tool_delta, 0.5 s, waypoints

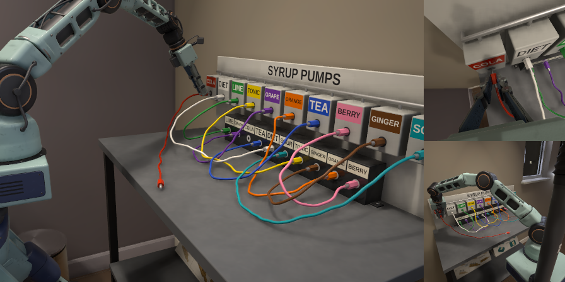R -36 187 1405, 45 86 24, 46 0 -89, 15. Base. Camera 1221, 1 27 96, 100 -2 0

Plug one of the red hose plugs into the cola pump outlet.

R517500508500500500485
